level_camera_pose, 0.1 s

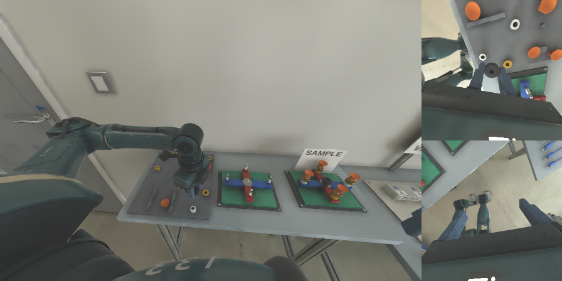R 380 247 70, 0 100 0, 91 0 -42, 110. L -52 409 268, 0 100 0, 51 0 86, 29. Base. Camera 505, 0 61 80, 100 0 0
R595562268500600500591500458110 L487602317500600500551500586029 B500500500

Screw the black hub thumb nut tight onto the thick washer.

L499599321500600500544500590000
